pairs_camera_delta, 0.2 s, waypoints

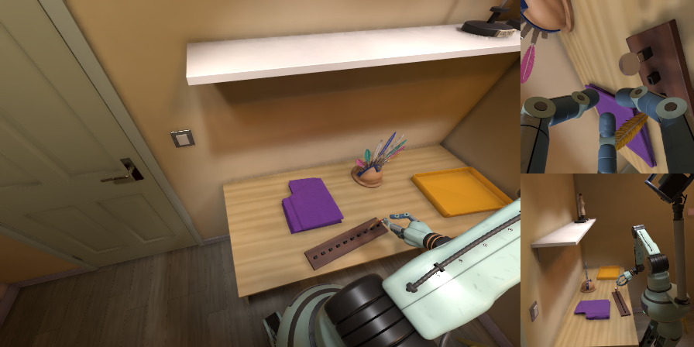R 530 193 781, -23 -20 95, -63 77 1, 20, tips 0 -18 146, 16 9 146, -16 9 146. Base. Camera 834, 0 -66 -76

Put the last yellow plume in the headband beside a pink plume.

position x=-21 y=+40 z=-11 rotation rx=-1.5 ry=-5.1 rz=+2.5 grip=+1 thumb thumb_x=+0 thumb_y=+0 thumb_z=-1 index index_x=-1 index_y=-1 index_z=+0 middle middle_x=+0 middle_y=+0 middle_z=+0 | base forward=+0 left=+0 turn_left=+0.0
